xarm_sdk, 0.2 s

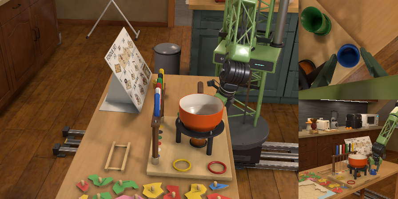R 857 56 49, -6 -29 -95, -98 21 0, 68. Base. Camera 2196 350 885, -80 -35 -49, -40 92 0
arm.set_servo_cartesian([856.6, 56.5, 49.3, 180.0, -17.4, -102.2])
arm.set_gripper_position(552)
base.move(0.0, 0.0, 0.0)

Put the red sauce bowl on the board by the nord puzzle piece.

arm.set_servo_cartesian([856.9, 56.9, 50.8, 179.9, -17.4, -102.2])
base.move(0.0, -0.1, 0.0)
